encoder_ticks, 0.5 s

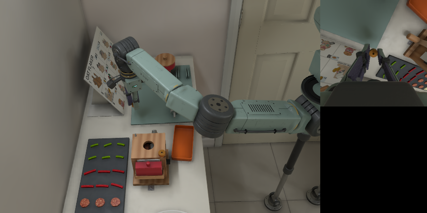R joints -11 107 89 70 75 97 -73, 778 -259 857, 0 1 -100, -23 97 1, 20. Torso joints 529. Camera 781 599 1728, -8 -68 -73, -98 17 -5
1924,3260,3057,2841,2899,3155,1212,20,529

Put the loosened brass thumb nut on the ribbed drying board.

2005,3184,3081,2811,2966,3108,1663,0,529
